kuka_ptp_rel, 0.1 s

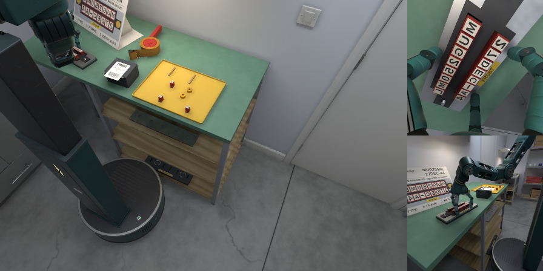R joints -63 34 71 -38 -91 -114, 366 421 936, 0 0 -100, -99 15 0, 108, tips 0 -62 152, 54 31 152, -54 31 153. Torso joints 756. Base. Camera -354 -683 1836, 52 21 -82, 44 -90 5

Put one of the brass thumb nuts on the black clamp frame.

PTP_REL {A1 0.11, A2 0.15, A3 1.60, A4 -0.01, A5 -1.32, A6 -1.15}
GRIP(99.1)
SET_thumb({thumb_x 0.0, thumb_y 4.5, thumb_z 0.0})
SET_index({index_x -4.2, index_y -2.0, index_z 0.0})
SET_middle({middle_x 4.6, middle_y -2.4, middle_z 0.2})
